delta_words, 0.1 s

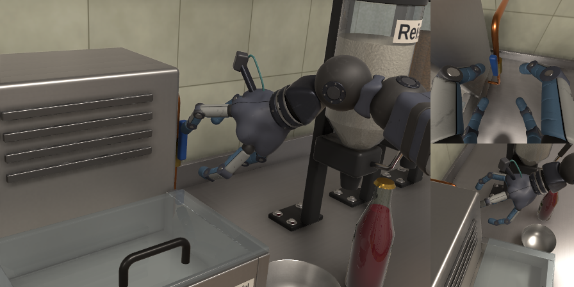R 16 285 756, -63 57 52, 77 58 29, 86, tips 0 -51 147, 51 0 147, 0 51 147, -51 0 147. Camera 512, 3 35 94, 100 -7 0

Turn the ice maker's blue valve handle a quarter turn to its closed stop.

R left 9 down 3 away 6 open 1t500499500i500500500m500500500r500500500
